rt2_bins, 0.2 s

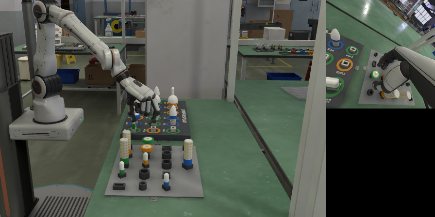R 552 -229 134, 0 1 -100, 97 -25 -1, 60, tips 21 26 177, 34 107 178, 9 107 178, -14 57 93, -30 55 84. Base. Camera 678 -1632 662, -3 95 -32, 100 3 1

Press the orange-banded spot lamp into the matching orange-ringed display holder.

0 136 97 116 129 128 99 143 128 128 128 128 128 128 128 128 128 128 128 128 128 128 128 128 128 128
